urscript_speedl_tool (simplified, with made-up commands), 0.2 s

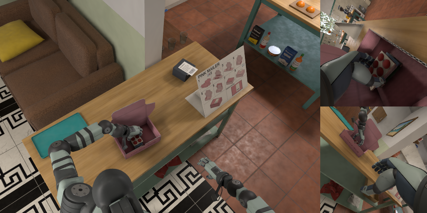R 264 1139 390, -19 94 29, -52 -35 78, 61, tips 12 2 104, 18 76 105, 3 76 105, -10 76 102. L -91 1254 616, -7 99 7, -85 -2 -53, 54, tips 12 -9 104, 17 -76 105, 4 -75 105, -10 -74 102. Base. Camera 2120, 4 83 55, 100 -5 0

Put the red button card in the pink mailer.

right: speedl(in_tool([0.000, 0.000, 0.000, 0.00, 0.00, 0.00]), a=5)
right: rq_move(60)
right: set_thumb([0.000, 0.000, 0.000])
right: set_index([0.000, 0.000, 0.000])
right: set_middle([0.000, 0.000, 0.000])
right: set_ring([0.000, 0.000, 0.000])
left: speedl(in_tool([0.000, 0.000, 0.000, 0.00, 0.00, 0.00]), a=5)
left: rq_move(130)
left: set_thumb([0.005, 0.041, 0.005])
left: set_index([0.000, -0.007, -0.001])
left: set_middle([0.001, -0.031, 0.005])
left: set_ring([0.000, 0.000, 0.000])
set_base([0.000, 0.000, 0.00])
